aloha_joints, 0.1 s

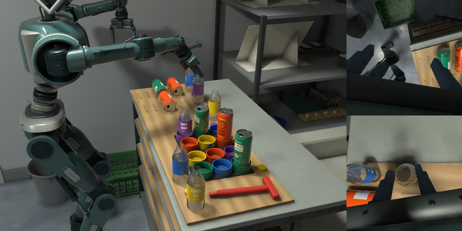R joints 91 -7 -106 46 -105 53 -129, 670 73 160, 56 13 -82, 21 -98 -1, 41. L joints 102 86 -87 111 -84 104 -94, 359 429 259, -1 0 -100, 87 -50 0, 110. Torso joints 392. Base. Camera 130 -1436 763, 23 86 -46, 96 -27 -2
[1.776, 1.505, -1.519, 1.939, -1.460, 1.809, -1.648, 1.00, 1.586, -0.118, -1.858, 0.810, -1.824, 0.931, -2.254, 0.37, 0.392, 0.000, 0.000, 0.000]

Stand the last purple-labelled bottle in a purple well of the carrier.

[1.776, 1.505, -1.519, 1.939, -1.461, 1.809, -1.648, 1.00, 1.578, -0.120, -1.862, 0.804, -1.828, 0.924, -2.253, 0.34, 0.392, 0.000, 0.000, 0.000]
